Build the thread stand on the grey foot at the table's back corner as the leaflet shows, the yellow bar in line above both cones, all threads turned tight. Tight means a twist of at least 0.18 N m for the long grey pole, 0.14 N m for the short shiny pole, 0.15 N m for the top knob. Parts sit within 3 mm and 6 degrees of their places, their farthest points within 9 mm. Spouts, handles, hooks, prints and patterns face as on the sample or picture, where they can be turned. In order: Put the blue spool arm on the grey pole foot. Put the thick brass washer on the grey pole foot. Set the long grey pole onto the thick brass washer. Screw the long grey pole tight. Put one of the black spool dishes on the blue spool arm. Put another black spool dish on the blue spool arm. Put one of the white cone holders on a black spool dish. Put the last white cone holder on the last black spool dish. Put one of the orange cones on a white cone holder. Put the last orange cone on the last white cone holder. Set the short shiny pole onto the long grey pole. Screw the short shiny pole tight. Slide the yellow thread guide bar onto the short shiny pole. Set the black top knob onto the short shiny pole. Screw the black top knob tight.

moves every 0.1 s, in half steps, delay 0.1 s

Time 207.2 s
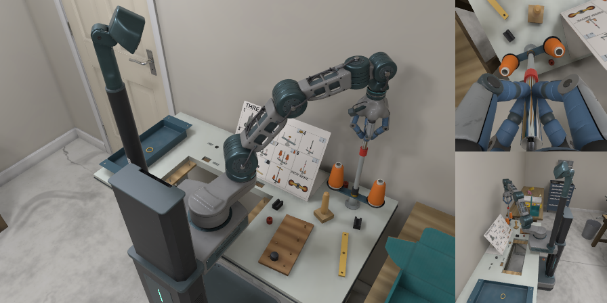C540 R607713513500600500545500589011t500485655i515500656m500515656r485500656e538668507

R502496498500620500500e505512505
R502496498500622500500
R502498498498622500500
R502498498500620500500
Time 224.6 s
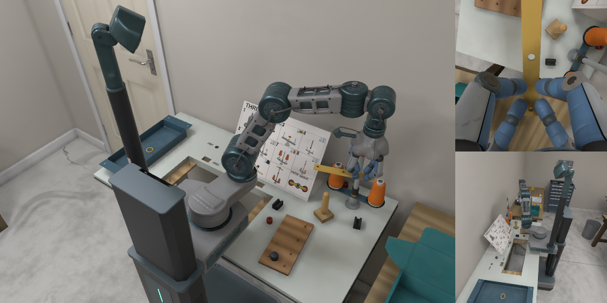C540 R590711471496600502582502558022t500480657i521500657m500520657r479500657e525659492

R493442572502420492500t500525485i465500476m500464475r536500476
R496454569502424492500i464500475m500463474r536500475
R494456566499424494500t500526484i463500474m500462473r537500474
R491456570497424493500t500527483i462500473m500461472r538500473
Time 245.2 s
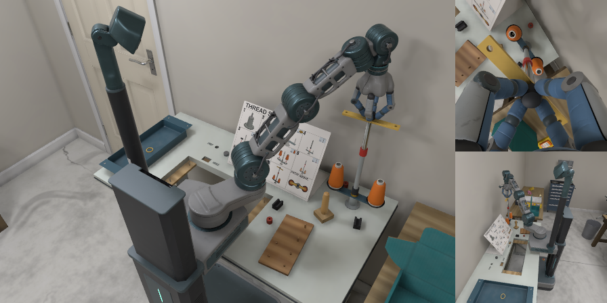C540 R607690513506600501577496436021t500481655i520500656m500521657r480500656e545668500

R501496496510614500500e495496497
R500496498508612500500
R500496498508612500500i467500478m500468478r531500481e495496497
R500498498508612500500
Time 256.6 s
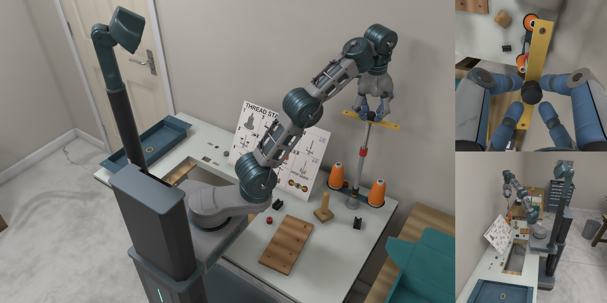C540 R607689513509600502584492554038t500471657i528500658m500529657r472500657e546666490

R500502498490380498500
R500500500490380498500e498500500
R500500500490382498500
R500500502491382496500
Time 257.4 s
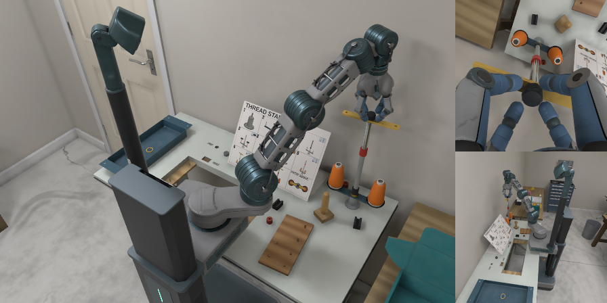C540 R607689513509600503432504573038t500471657i529500658m500529657r472500657e547667490

R500500498491384496500
R500500500493396496500
R500498500492414498500
R500500500494450499500
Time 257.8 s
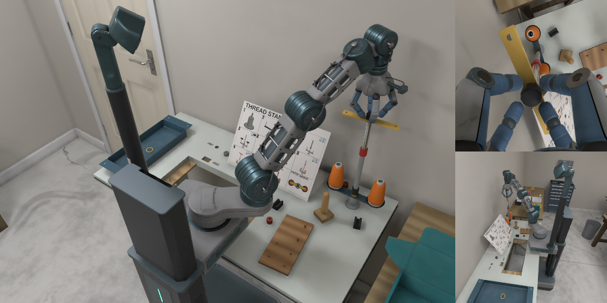C540 R607690512508600503401508510038t500471657i529500658m500529657r472500657e547667489

R500502502498482500500
hold
hold
hold
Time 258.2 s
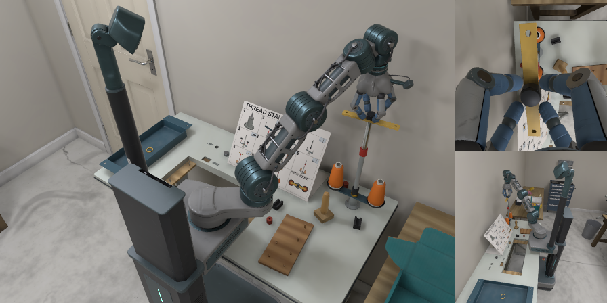C540 R607690512508600503401509487038t500471657i529500658m500529657r472500657e548668489

R500500500500500500500
Rt500504500i495500500m500496500r505500500
R500500500500502500500
R500500500500504500500t500504500i495500500m500496500r505500500
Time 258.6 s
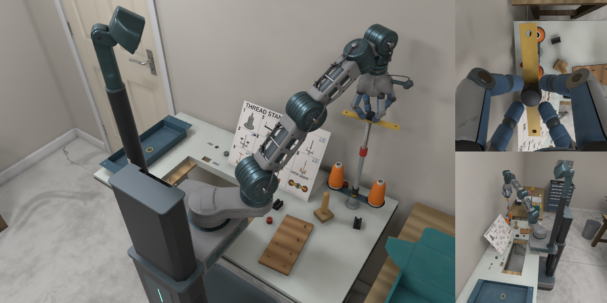C540 R607690513508600503401509487035t500473657i527500658m500527657r473500657e548668489

R500498500502508500500t500504500i496500500m500496500r504500500
R500498500502518500500t500499500i499500499m500499500r502500499
R500500500504554501500t500506497i488500494m500488495r513500494
R500500500508592502500t500515492i475500486m500476487r526500486
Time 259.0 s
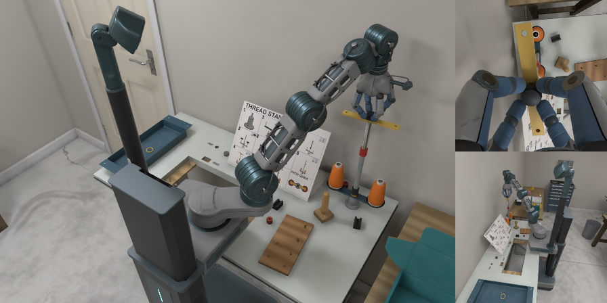C540 R607690513508600503401508507027t500477656i522500657m500523657r477500657e547668489

R500500498509614504500t500523487i465500477m500465477r536500476
R500498498509618504500t500524485i460500470m500460470r541500469
R500500500509618504500i460500469m500460469r541500468
R500500498510618502500m500460469
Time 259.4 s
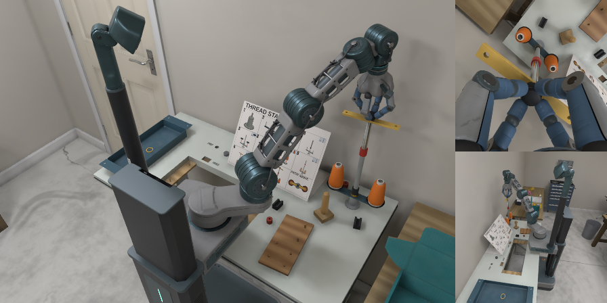C540 R607690513508600503439503579021t500481654i520500656m500521656r480500656e545666491

R500500498508618502500i460500469
R500498500507618504500
R502500498509618504500
R502500498510618502500
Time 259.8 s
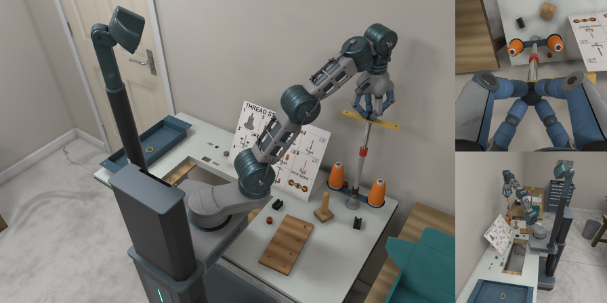C540 R607690513508600502520497598020t500481654i520500656m500521656r480500656e544665495

R500500498510618502500
R502500498510618502500
R502500498510618502500
R502500498510618502500
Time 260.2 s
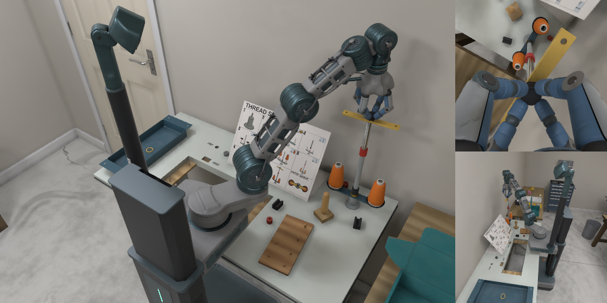C540 R606689513508600502587492548020t500482654i520500656m500520656r480500656e544666498

R502500498510618502500
R502500498508618502500
R502502498508618502500
R500502498510618502500t500522487i460501468r539501470e501500496
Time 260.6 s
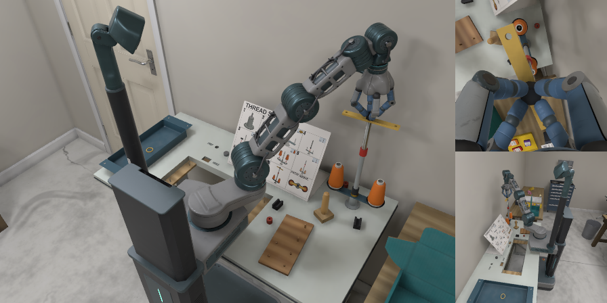C540 R607689513507600501593494464019t500481654i520500656m500520655r481500655e545668501

R501500496510616502500
R503502497510616502500e499498494
R500502498510618502500i460501468m500462471r539501471
R501502496510618502500e495494497
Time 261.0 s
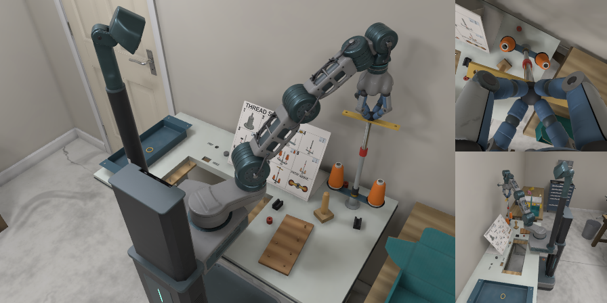C540 R606689513507600502534499406019t500481654i519500656m500519655r481500655e546668500

R502502498510618502500
R503502497510618502500e497498497
R500502498510618502500
R500502498510616502500
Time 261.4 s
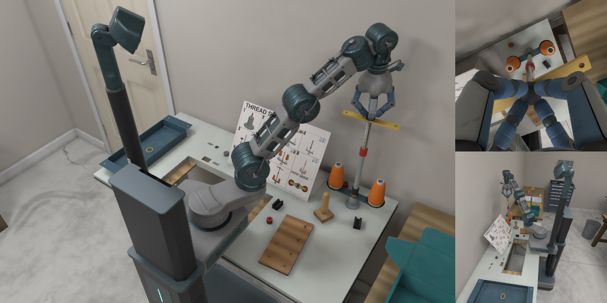C540 R607689513507600502451505413019t500481654i519500655m500519655r481500655e546668500

R500502498508604502500i460501469m501463473r539501471e496498499
R500502498506584501500
R502502498504550501500i460501469r539501470
hold
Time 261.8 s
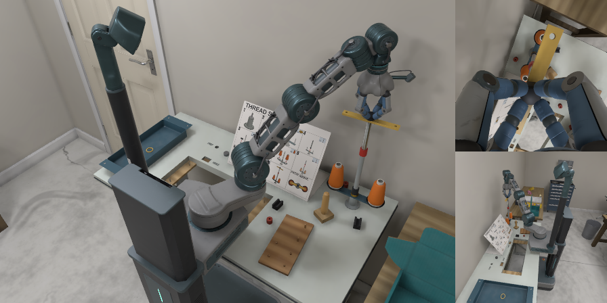C540 R607689513507600502410508457019t500481654i519500655m500519655r480500655e546668500

hold
R500502498
hold
hold
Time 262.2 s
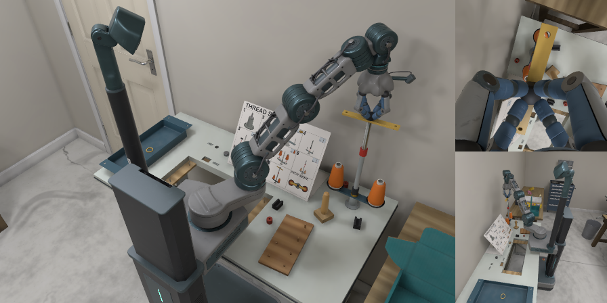C540 R607689513508600502410508458018t500482654i518500655m500519655r480500655e545668500

R500500500500500500500
Rt500521488i461501469r540501469
hold
hold
R500500500500500500500
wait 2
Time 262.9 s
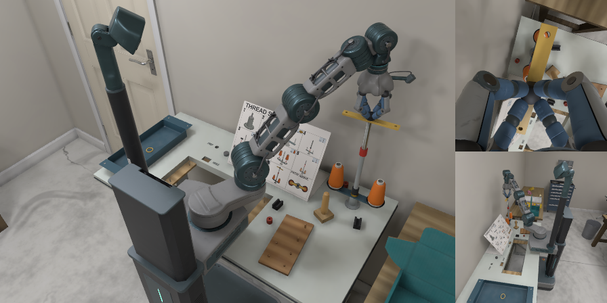C540 R607689513508600502409508458017t500483653i518500655m500518654r481500655e545668500

Rt500519489i462501470m500465474r539501470
Ri470500478m500471479r531500478
Rt500517489i469500477m500470478r532500477
Rt500516490i470500478m500472479r530500478
R504510499500496502500t500507496i483500489m500484490r517500489
R504512499498476502500t500493503i504500501m500504501r497500501
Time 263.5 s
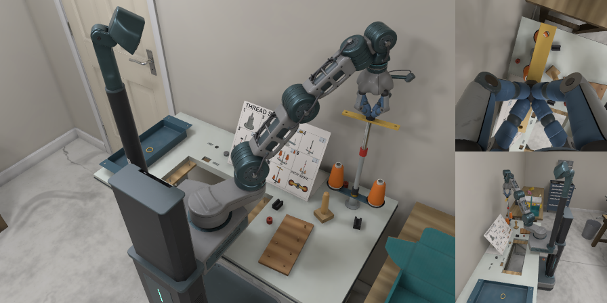C540 R606688513508600503410509458010t500485653i514500653m500514653r485500653e545668500

R504512499494434501500t500486505i514500504m500514504r486500504
R504512499490398500500t500484505i517500505m500517505r484500505
R504510499490382498500t500487504i518500506m500518506r482500506
R502504500490380498500t500497501i510500503m500507503r487500504
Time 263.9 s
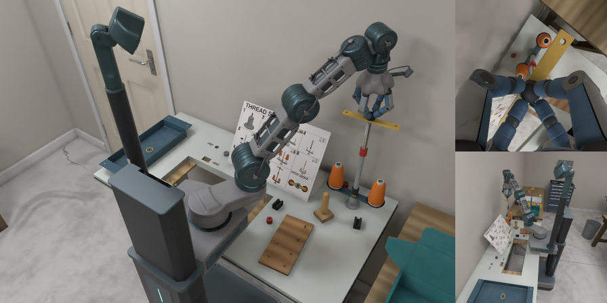C540 R607690512507600502443506418036t500471657i526500656m500526656r474500656e545667498

R498498502491380496500t500501500i502500501m500501501r497500501
R500498500493382496500i498500499r502500499
R500498500492382498500m500498499r504500498
R500500500490382498500r503500499e507502479
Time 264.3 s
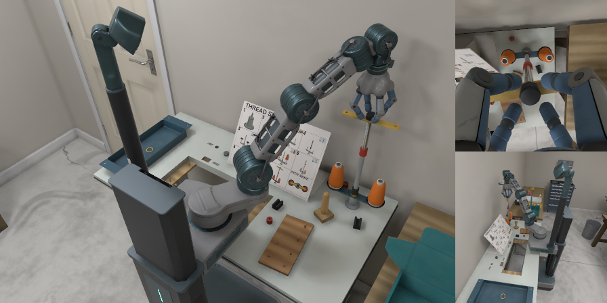C540 R607689512508600502527500404041t500470658i531500658m500530658r468500658e544666495

R500502500490382498500t500501500r502500500
R498500498490382498500i499500500
R500500500490382498500
R500500502490380498500
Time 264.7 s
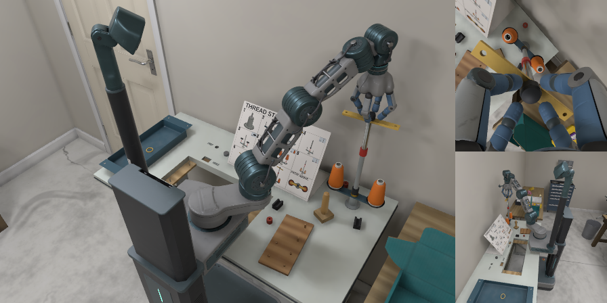C540 R607690512508600502586494449039t500471658i530500657m500529657r471500657e545666492

R500500500490380498500
R500500500490382498500
R500500500490382498500
R500500500490382498500
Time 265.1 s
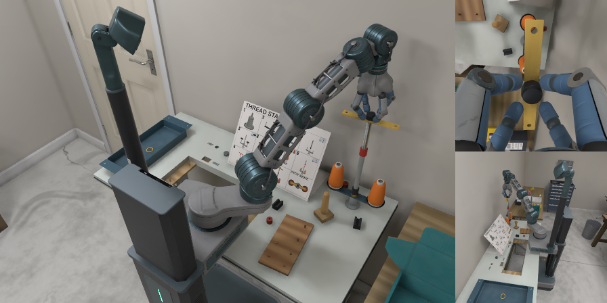C540 R607689512508600502594492533039t500471658i529500657m500529657r471500658e546667491

R500500500490382498500e497496497
R500500500490382498500
R500500502490382498500e495498503
R500500500491382496500
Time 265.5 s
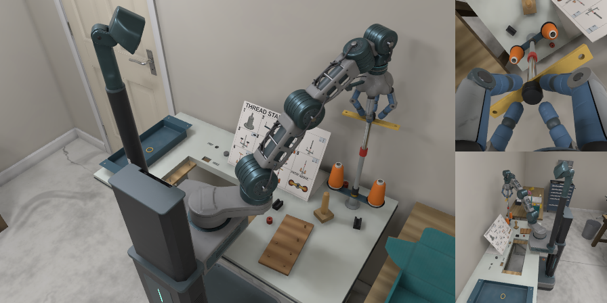C540 R607690513509600502525496597039t500471658i529500657m500529657r471500658e547667490

R500500500491382496500
R498500498490380498500e502502498
R500500498488380498500
R499500504489382496500e500498502
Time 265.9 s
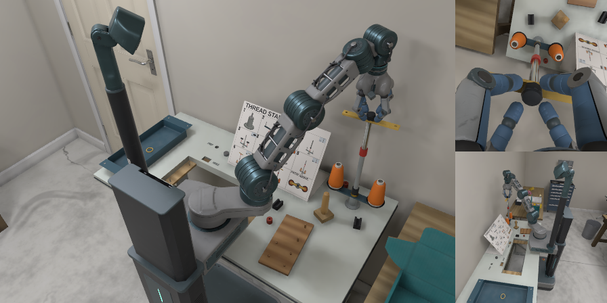C540 R607690512509600503452502588039t500471658i529500657m500529657r471500658e546667489

R500498500491382496500
R500498500490386498500
R502500500490400498500
R500502500494424499500
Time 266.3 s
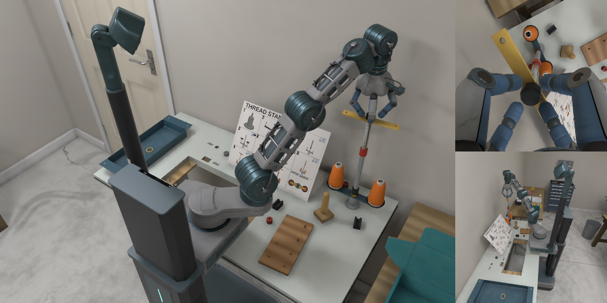C540 R607689512508600503401508511039t500471658i529500657m500529657r471500658e548669490

R500500500498460500500
hold
R500500502
hold
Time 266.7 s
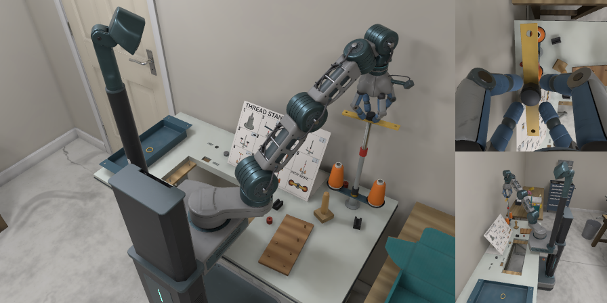C540 R607690513508600503401508485039t500471658i529500657m500529657r471500658e548669489

hold
hold
hold
hold
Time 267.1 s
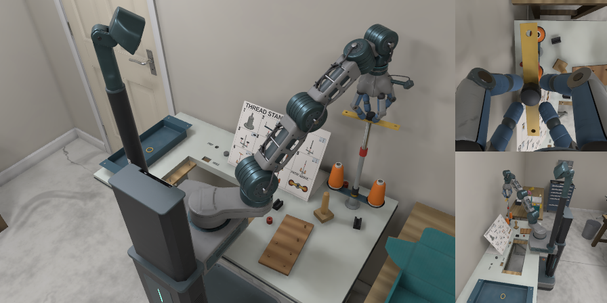C540 R607690513508600503401508486039t500471658i529500657m500529657r471500658e548669489

hold
R500502500
hold
hold
hold
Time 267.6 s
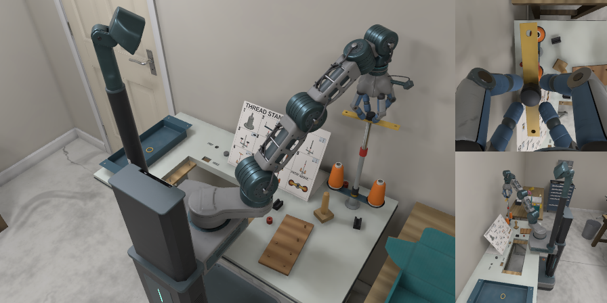C540 R607690512508600503401508486039t500471658i529500657m500529657r471500658e548669489

R500500500500502500500t500506500i495500500m500495500r505500500
R500500500500504500500
R500498500500508500500t500506500i495500500r505500500
R500498500500516500500i495500500m500495500r505500500
R500500500504554501500t500507497i490500496m500490496r511500496
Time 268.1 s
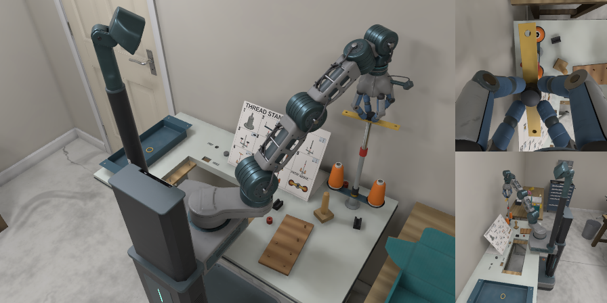C540 R607690512508600503401508491028t500477658i524500657m500525657r475500658e548669489

R500500500508594502500t500513493i482500491m500481491r520500490
R500500500510614502500t500513493i482500490m500480489r520500489
R500500500509618504500
R500500500509618504500t500513493i481500489m500478488r521500488
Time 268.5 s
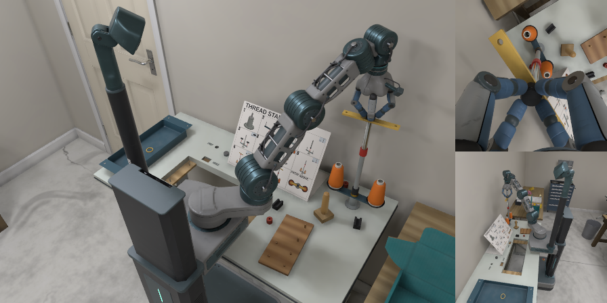C540 R607690513508600503416506554023t500480656i520500656m500522657r478500657e546667491

R500500500510618502500t500516491i477500486m500475485r525500485
R500498500510618502500t500518490i474500484m500472482r528500483
R500498500510620502500t500520489i471500482m500469480r531500480
R502498500509620504500t500521488i469500480m500467477r533500478
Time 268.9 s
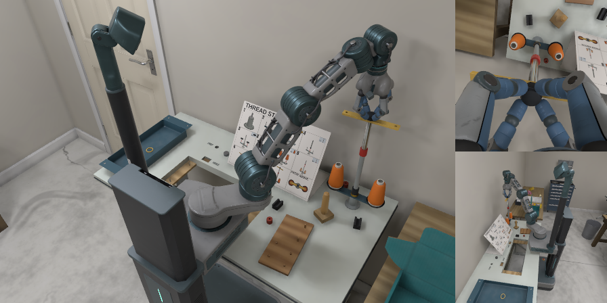C540 R607690513508600502476500597022t500480656i520500656m500522656r479500656e544665493

R500498500510618502500i469500479m500466477
R502500500510618502500
R502500500510618502500i468500479r533500478
R502500500510618502500i468500478m500466476r533500477
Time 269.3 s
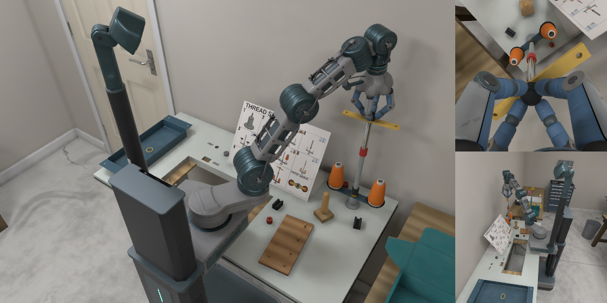C540 R606690513508600502567494574022t500481655i520500656m500521656r479500656e544666497

R502500498510618502500
R502500498510618502500m500466476
R502500498510618502500
R502500498510618502500t500522488i467500478m500465476r534500477e502502502
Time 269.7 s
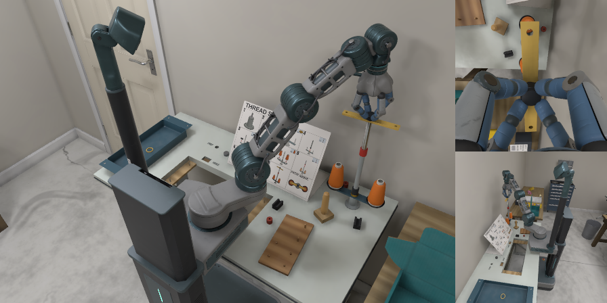C540 R606690513507600501599493507021t500480656i520500656m500521656r480500656e545667499

R502500498510620502500
R502500498510620502500
R502500498510618502500e498500500
R500500498510618500500
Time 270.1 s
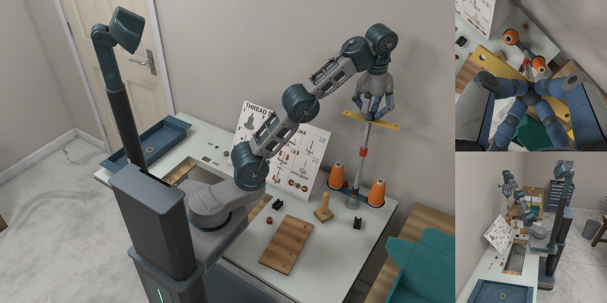C540 R607690513507600502561497421021t500481656i520500656m500521656r480500656e546668500

R500500498508618500500e494496499
R500500498508618502500t500521488m501466477r533500478
R502500498510618502500e500500500
R500500498510618502500i469500479m501467477r532500478
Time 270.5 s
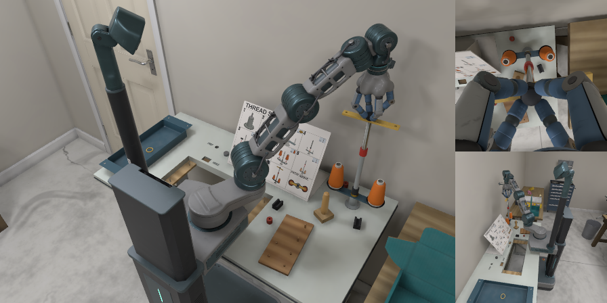C540 R607690513507600502480503402021t500480656i520500656m500521656r480500656e545668501

R500500498510616502500e496496501
R500500498508604502500
R500500498506586501500
R500500500504552501500
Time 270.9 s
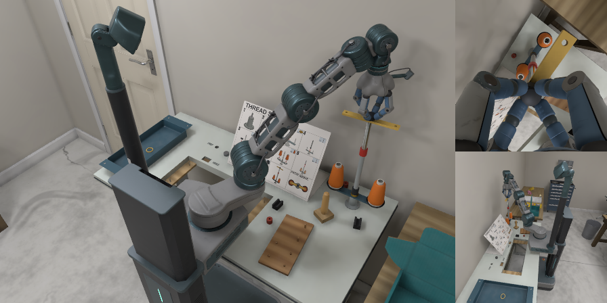C540 R607690513507600503416508446021t500480656i520500656m500520656r480500656e545668501

Ri468500479m501466477r533500478
hold
hold
R500500500500498500500t500511495i483500491m501482490r518500491
R500500500498488500500t500499500i500500499m500500499r499500500
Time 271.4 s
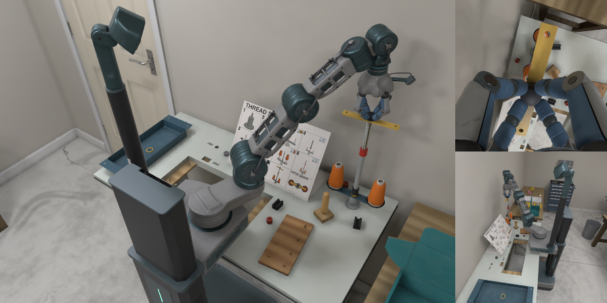C540 R607690513507600503409508459021t500480656i520500656m500520656r480500656e545669501

R500500498496450499500t500498500i502500500m500502500r498500500
R500500500495412497500t500496500i504500500m500504500r496500500
R500500500493392496500
R500500500490388498500
